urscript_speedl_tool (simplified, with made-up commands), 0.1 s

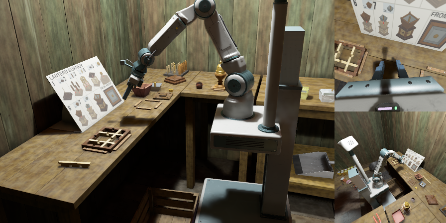R -229 510 1455, -52 86 -1, 0 1 100, 33. Base. Camera 637, -1 38 92, 100 4 0

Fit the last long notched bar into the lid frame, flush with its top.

speedl(in_tool([-0.014, 0.233, -0.045, 0.25, 0.05, -0.31]), a=5)
rq_move(179)
set_base([0.000, 0.000, 0.00])
